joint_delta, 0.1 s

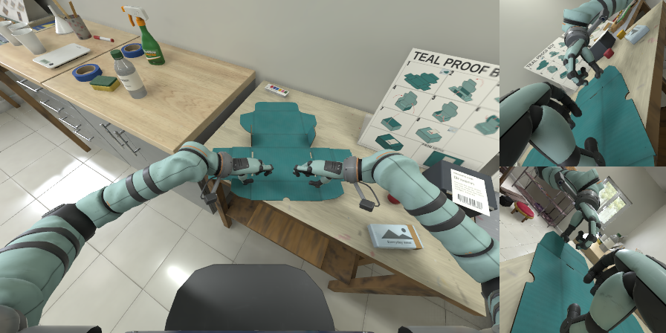R joints 15 53 -16 123 103 -60 -19, 402 -152 50, 14 37 -92, 33 85 40, 20, tips 14 16 91, 14 62 92, 5 37 62. L joints 43 38 -47 118 75 -52 5, 405 -29 51, 10 -39 -92, -24 88 -40, 20, tips 13 -16 90, 14 -62 91, 5 -37 62. Torso joints 231. Base. Head 0 48. Camera 143 0 503, 56 0 -83, 0 -100 0

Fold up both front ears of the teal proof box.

R475458502481504524434501t500499500i500501500m500500500 L460473508479489550428501t500501500i499499500m500500500 B500500500 E500500
